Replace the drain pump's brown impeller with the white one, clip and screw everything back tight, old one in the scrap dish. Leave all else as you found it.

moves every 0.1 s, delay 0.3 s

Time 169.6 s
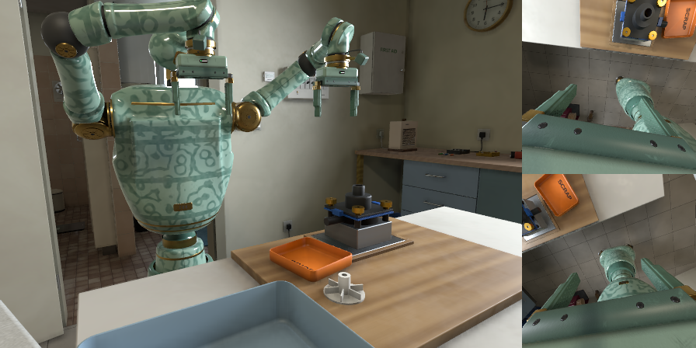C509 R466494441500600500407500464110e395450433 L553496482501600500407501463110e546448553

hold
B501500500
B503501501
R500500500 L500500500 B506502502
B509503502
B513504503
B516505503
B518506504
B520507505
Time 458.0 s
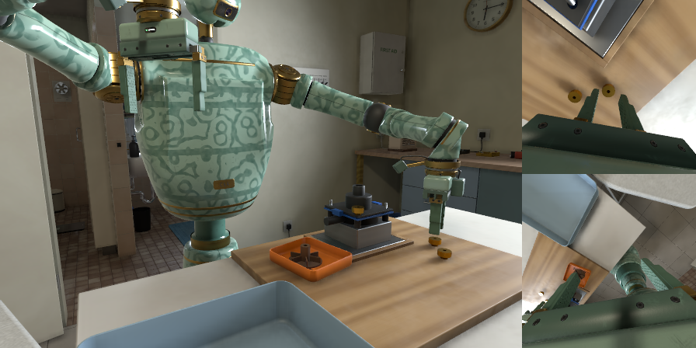C509 R460494379500600500403500524110e389449382 L599561423500600500561500579036e589498493

hold
L500505500500492500500
L500510500500484500500
L499513500500480500500
L499514500500480500500
L499512500499480500500
L500509500499482500500
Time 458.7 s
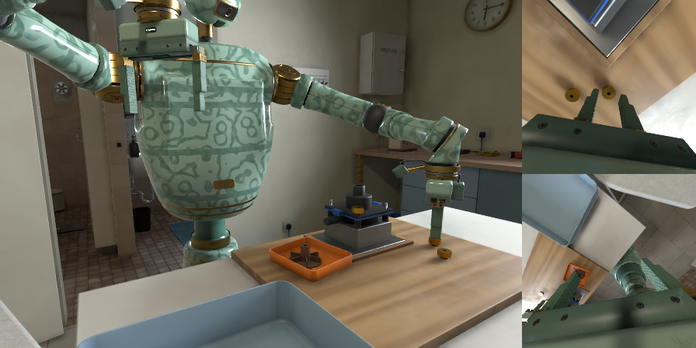C509 R461494379500600500403500524110e389449382 L599564423500600500549499587036e589499493

L500505501500489500500
hold
L500499500500499500500
L500499500500500500464
hold
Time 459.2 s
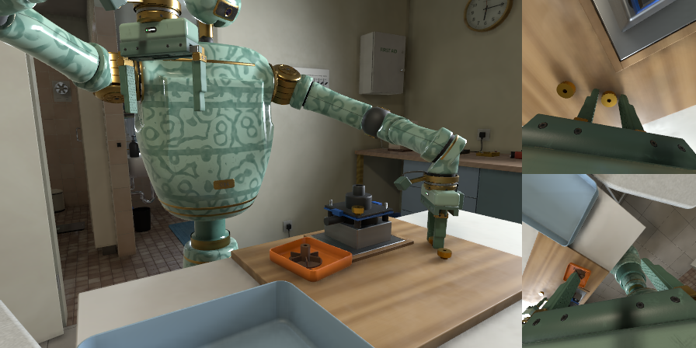C509 R461494379500600500403500524110e389449382 L599569423500600500522500598036e588501492

hold
hold
L499498500
L499491500
L499482501500498500500
L495469502500492500500
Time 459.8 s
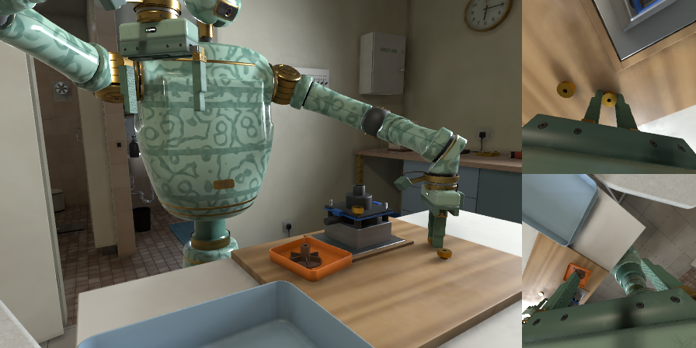C509 R460494379500600500403500524110e389449382 L599569422500600500522500598024e588501492

L490457503500484500500
L482455505500481500500
L474456507500480500500
L466460510500480500500
L462465511501480501500
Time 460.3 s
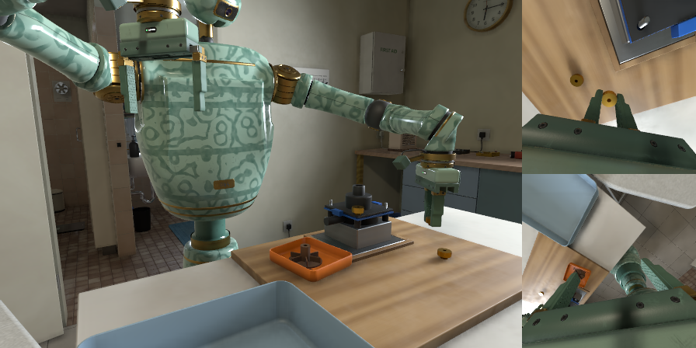C509 R461494379500600500403500524110e389449382 L596554423500600500506500600024e590496495

L458471513501480501500
L455475513500480501500
L452480514500480501500
L451485515501480501500
L449490515501480501500
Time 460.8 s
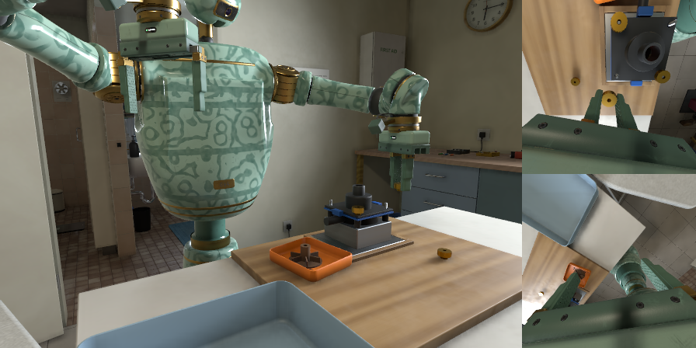C509 R461494379500600500403500524110e389449382 L577537428501600499470501595024e594486498

L450497515500480501500
L453507514500480501500
L460515512500480501500
L474517507500480501500
L489515503500478501500
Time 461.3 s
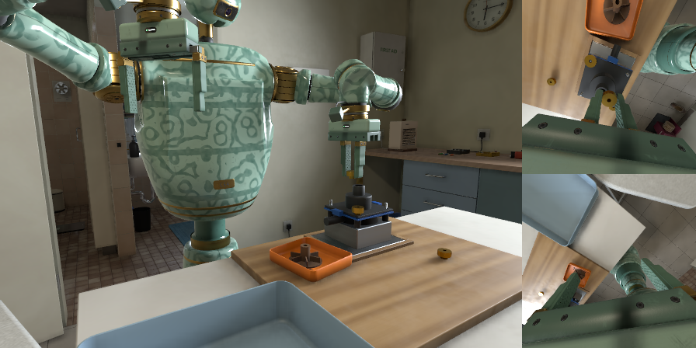C509 R460494379500600500403500524110e389449382 L551532435501600499438501578024e594482493

L497509502500467501500
L499503501500455501500
L499499500500448501500
L500499500501447501500
L500500501501448501500
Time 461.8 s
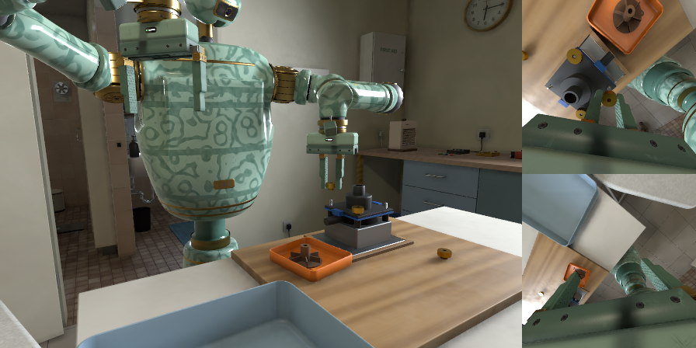C509 R461494379500600500403500524110e389449382 L542539438500600500408500539024e592484488

L500500501500448500500
L500499500500447500500e500495499
L499499500500447500500
L499499500500447501500
L500499500500451501500
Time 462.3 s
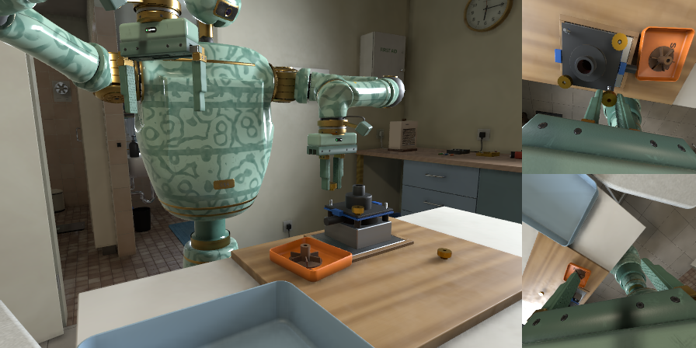C509 R461494379500600500403500524110e389449382 L542539438500600500415500447024e593479488

L500499501500469500500
hold
L500500500500498500500
L500500500
hold
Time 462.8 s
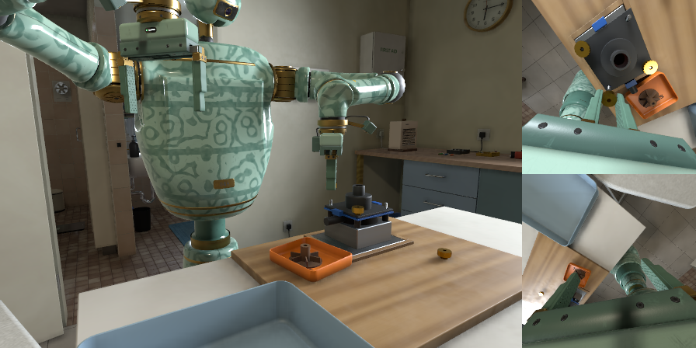C509 R461494379500600500403500524110e389449382 L542539438500600500476500403024e593476487

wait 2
L499505501
L499512501
L500515501
L500514500
L500513500
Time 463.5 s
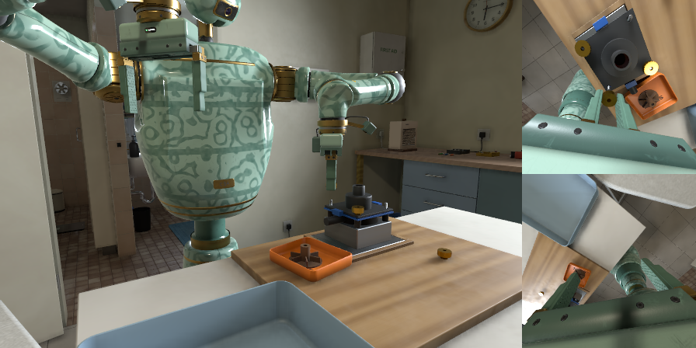C509 R460494379500600500403500524110e389449382 L542540438500600500476500403024e593477487

L499511500499503500500
L499506501500522500500
L500502501500542499500
L500500501500553499500
L500500501500555499500
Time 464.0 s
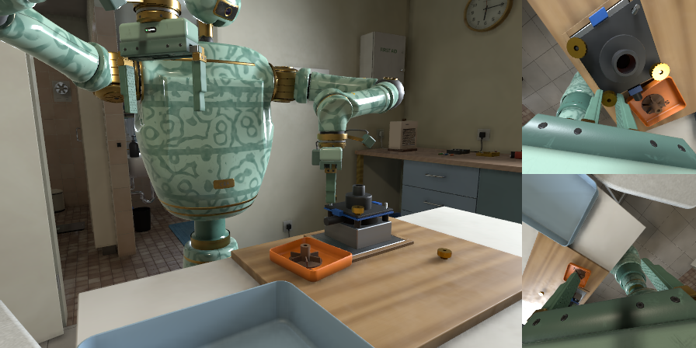C509 R460494379500600500403500524110e389449382 L542547438500600500476500403024e592481487

L500500501500555500500
L500500501500555499500
L499500501500554499500
L499500501500554499500e499509501
L499500501500555499500
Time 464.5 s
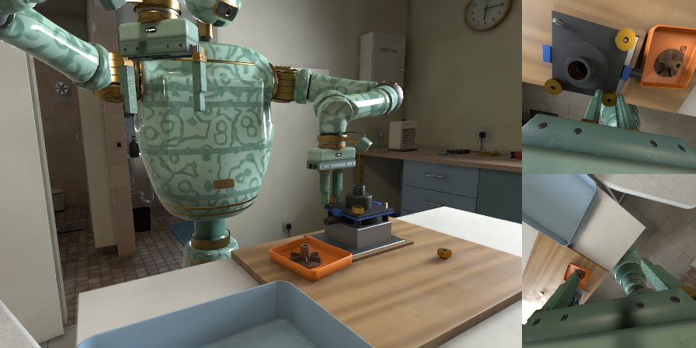C509 R461494379500600500403500524110e389449382 L542548438500600500409499460024e592484488

L499500501500555499500
L499500501500554499500
L499500501500554499500
L499500501499554500500
L499500501499555500500
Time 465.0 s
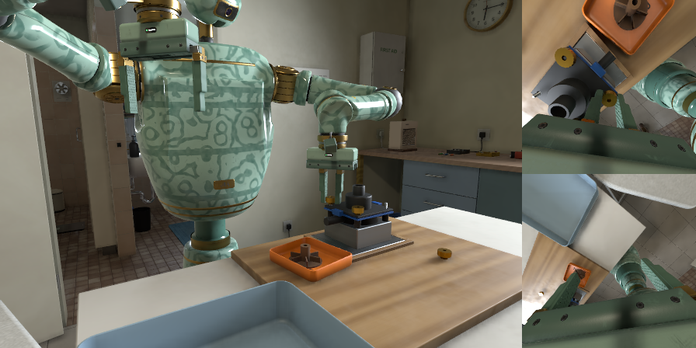C509 R461494379500600500403500524110e389449382 L542548438500600500417500555024e592487489

L499500501499555499500
L499500501499555499500
L498500501500554500500
L498500502500555500500
L499500502500555500500
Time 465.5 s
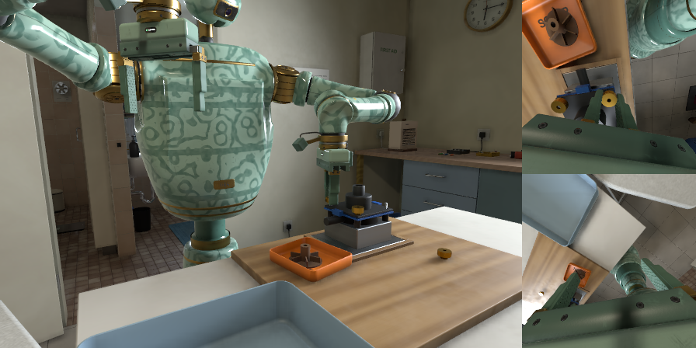C509 R461494379500600500403500524110e389449382 L542548437500600500491500600024e591490489

L499500502500555500500
L499500502500555500500e498510503
L499500502500555500500
L499500502499554499500
L499500502499555499500
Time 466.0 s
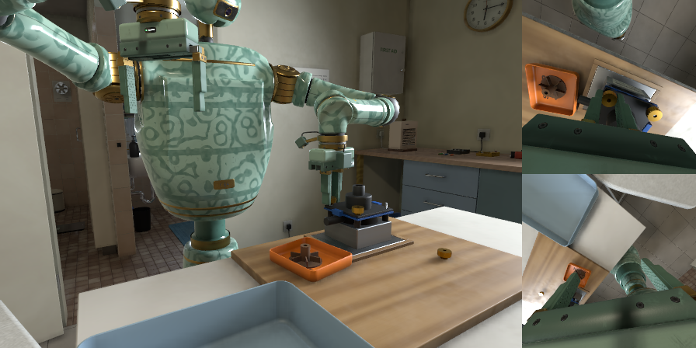C509 R460495379500600500403500524110e389449382 L542548437500600500585500553024e591493490

L499500502500555499500
L500500502500556499500
L500500502500555499500
L500500502500550499500
L500500502500532500500
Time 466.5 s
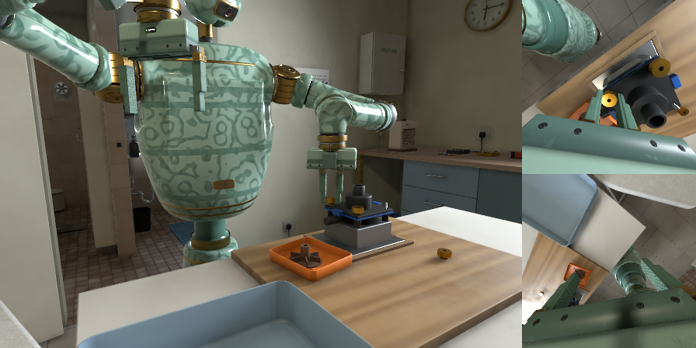C509 R461494379500600500403500524110e389449382 L542548437500600500591500457024e589497491

L500500502500512500500
hold
hold
L500499501500500500500
hold
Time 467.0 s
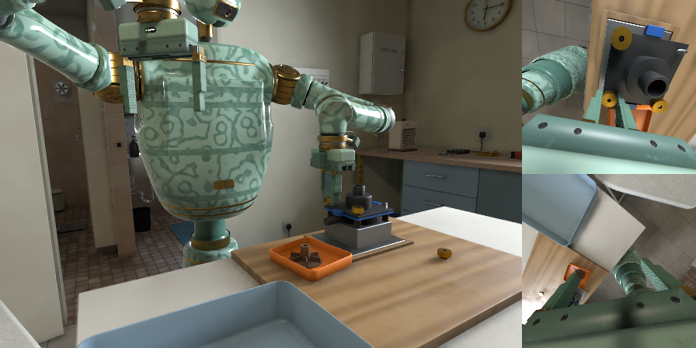C509 R460494379500600500403500524110e389449382 L542548437500600500543500410024e589499491

hold
hold
L500499501500500500500
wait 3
L500499501500495500510
L500500501500476500507
L500500502500456500500
L500500501500448500500
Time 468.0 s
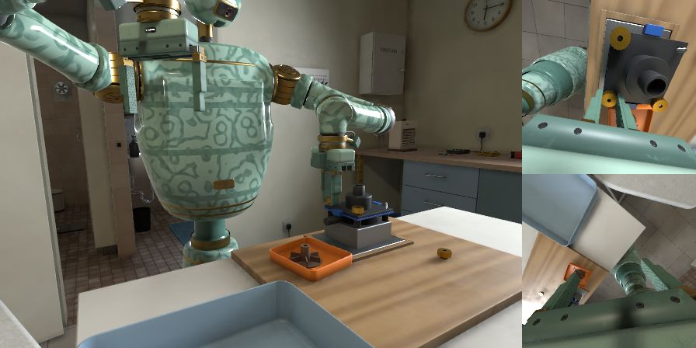C509 R460494379500600500403500524110e389449382 L542548437500600500541500409024e589499491

L500500500500445500500
L500500500500445500500
L500499500500445501500
L500499501500445501500
L500499500500446501500
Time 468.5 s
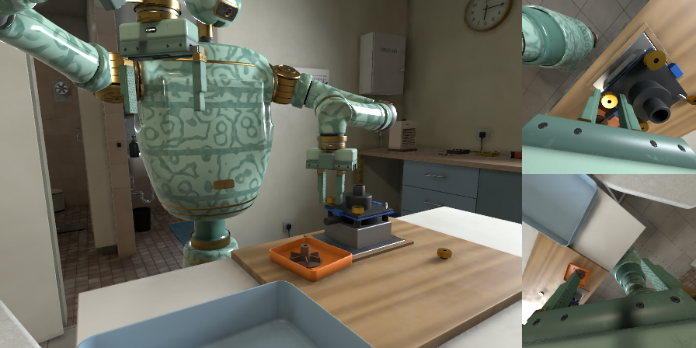C509 R461494379500600500403500524110e389449382 L542548438500600500591500459031e590496491

L499500500501445500500
L499500500501446500500
L500499500500446500500
L500499501500445501500
L500499501500445501500
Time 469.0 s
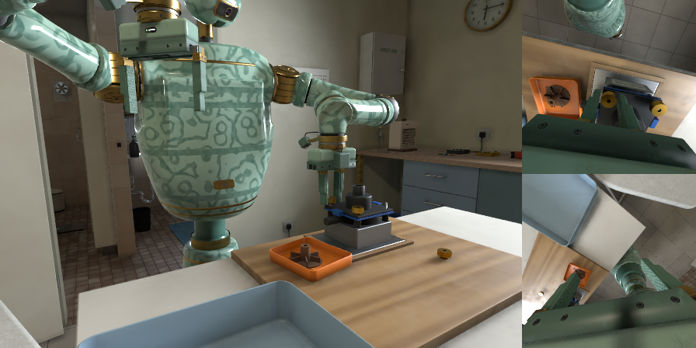C509 R461494379500600500403500524110e389449382 L542548438500600500583500556031e591493490

L500500500500445501500
L500500500500445500500
L499500500501445500500
L499499500500446500500
L500499500500445501500
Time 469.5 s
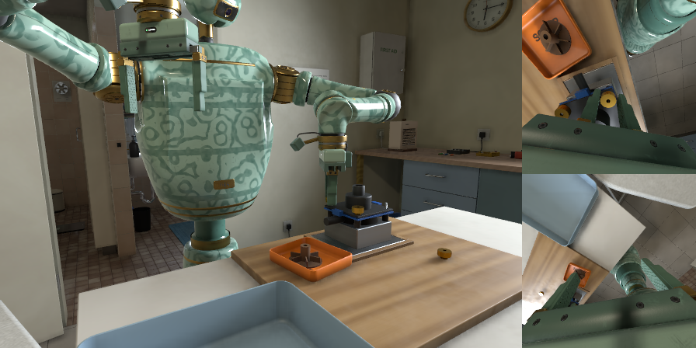C509 R461494379500600500403500524110e389449382 L542548438500600500498500600031e591489489

L500499501500445501500e500498500
L500500501500446501500
L500500500500445500500
L500499500500446500500
L499499500500446501500
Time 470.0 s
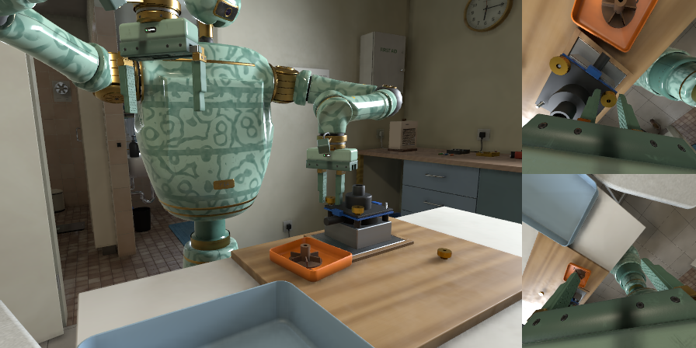C509 R460494379500600500403500524110e389449382 L542548437500600500414500551031e592486488

L499500501500445501500
L500499500500445501500
L500499500500446501500
L500499500500445501500
L500500501500453500487
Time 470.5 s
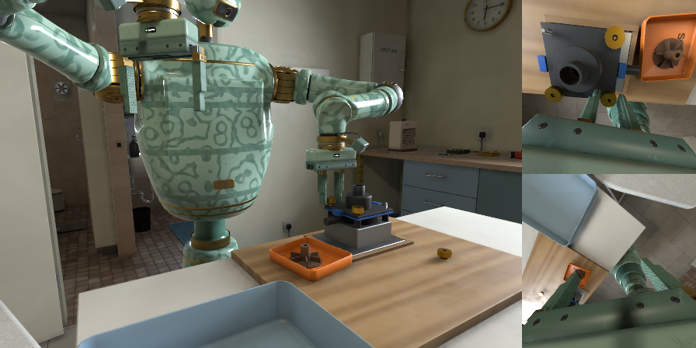C509 R460494379500600500403500524110e389449382 L542548437500600500411500454031e592484487

L500500501500491500500
L500500500500531500500
L500500500500551500500
L500500500500556499500
L500500500500557499492
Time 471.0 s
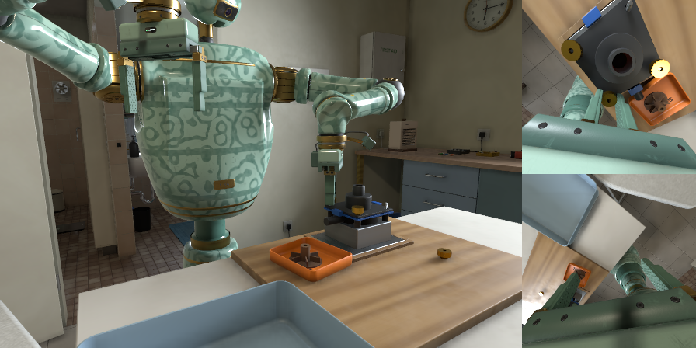C509 R460494379500600500403500524110e389449382 L542548437500600500469500405024e592481487

L499500500500555500500
L499500500500555499500
L499500500500556499500
L499500500500556500500
L499500500500556500500
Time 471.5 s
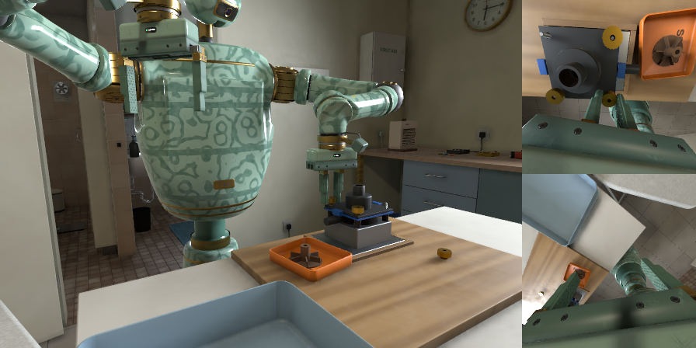C509 R461494379500600500403500524110e389449382 L542548437500600500403500478024e592484488

L499500500499556499500
L499500500499556499500e499510503
L499500500500557500500
L499500501500556500500
L499500501499555500500
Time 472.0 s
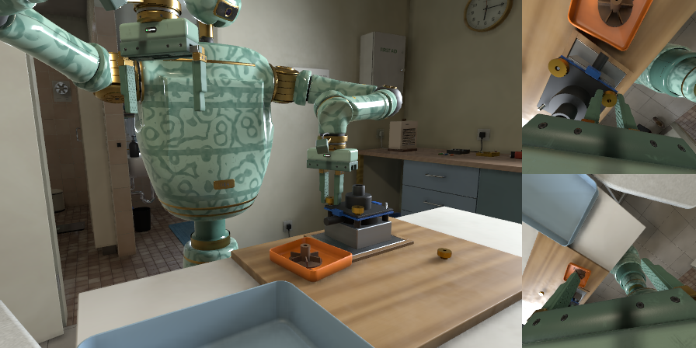C509 R461494379500600500403500524110e389449382 L542548437500600500430500571024e592487488

L499500501500555499500
L499500501499556499500
L499500501499556500500
L499500501500555500500
L499500501500556500500
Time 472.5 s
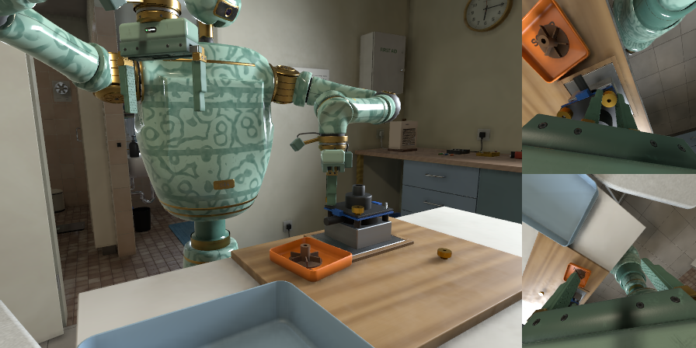C509 R461494379500600500403500524110e389449382 L542548437500600500514500599024e591490489

L499500501500555500500
L499500501500556499500
L499500501500555499500
L499500501500556500500e497510503
L499500501500556500500
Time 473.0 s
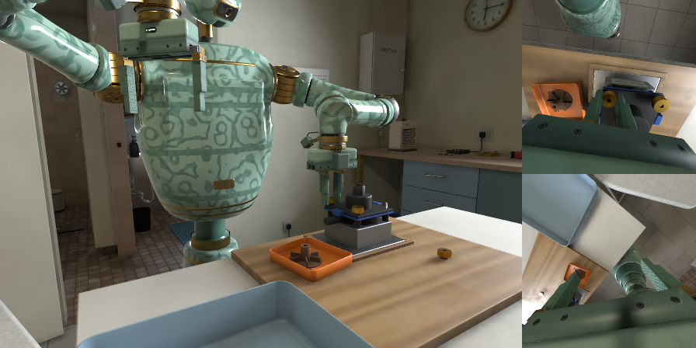C509 R461494379500600500403500524110e389449382 L542548437500600500596500529023e590494490

L500500501500556500500
L500500501499555500500
L500500501499552500500
L500500501500533499500
L500500501500513499500
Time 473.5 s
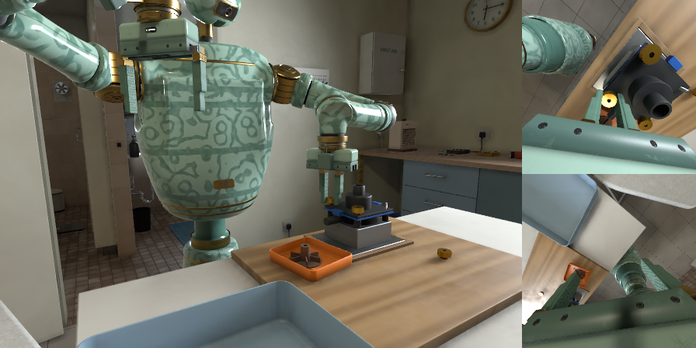C509 R461494379500600500403500524110e389449382 L542548437500600500575500434023e589498491

hold
hold
L500500501500477500510
L500500501500454500507
L500499501500445500500
